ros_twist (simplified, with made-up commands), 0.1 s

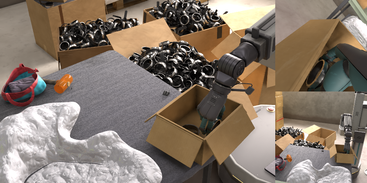R 11 566 677, 10 -15 -98, -15 97 -17, 65, tips 15 6 122, 24 88 123, 6 86 123, -8 29 64, -17 31 57. Camera -581 1331 1521, 65 -48 -59, -62 -78 -4

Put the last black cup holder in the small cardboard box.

twist: {linear: {x: 0.000, y: 0.000, z: 0.000}, angular: {x: 0.00, y: 0.00, z: 0.00}}
gripper: {position: 0.052}
thumb: {thumb_x: -0.016, thumb_y: -0.151, thumb_z: 0.021}
index: {index_x: 0.001, index_y: 0.072, index_z: 0.005}
middle: {middle_x: 0.007, middle_y: 0.054, middle_z: 0.010}
ring: {ring_x: 0.000, ring_y: 0.000, ring_z: 0.000}
little: {little_x: 0.000, little_y: 0.000, little_z: 0.000}
